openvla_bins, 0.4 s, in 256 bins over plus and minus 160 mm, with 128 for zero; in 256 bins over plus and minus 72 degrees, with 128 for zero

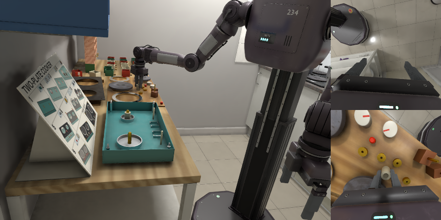R -169 -154 1469, -9 91 40, 75 33 -57, 25. L 322 210 579, -9 91 40, -5 40 -92, 110. Base. Camera 496, 10 -91 -40

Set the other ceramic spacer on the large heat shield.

130 108 119 128 128 128 29 128 128 128 128 128 128 255 128 128 128
